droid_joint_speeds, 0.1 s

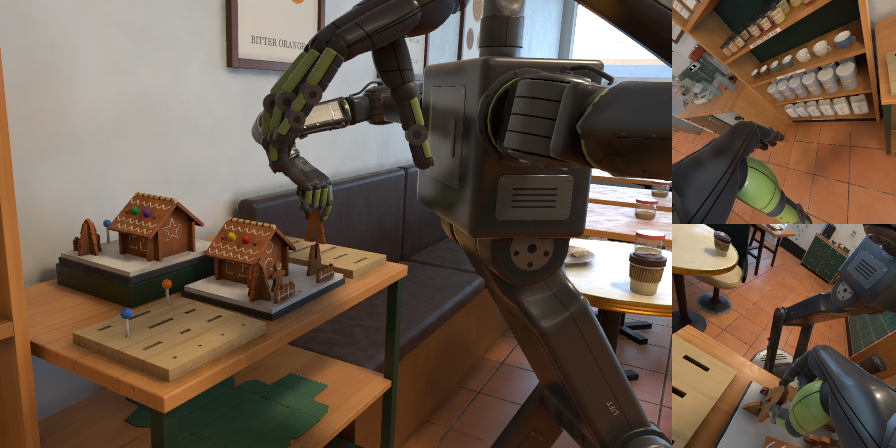R joints 102 86 -113 106 -64 104 63, 249 -421 963, -8 -11 -99, -77 63 0, 14, tips 15 26 124, 15 65 125, 7 45 62, -10 43 56, -22 42 51. L joints 99 101 -57 127 98 -92 28, 306 399 1188, 0 0 -100, -100 0 0, 96, tips 15 12 123, 21 -106 124, 4 -106 125, -13 -107 122, -28 -104 102. Torso joints 452. Base. Camera 382 860 1236, -14 -97 -22, -99 13 2

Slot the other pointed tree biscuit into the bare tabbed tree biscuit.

[-0.05, -0.02, -0.02, -0.02, -0.02, -0.06, -0.03, 1.00, 0.000, 0.000, 0.000, 0.000, 0.000, 0.000, 0.000, 0.000, 0.000, 0.000, 0.000, 0.000, 0.000, 0.000, 0.000, 0.00, 0.00, 0.00, 0.00, 0.00, 0.00, 0.00, 0.00, 0.000, 0.000, 0.000, 0.000, 0.000, 0.000, 0.000, 0.000, 0.000, 0.000, 0.000, 0.000, 0.000, 0.000, 0.000, 0.000, 0.000, 0.000, 0.00]
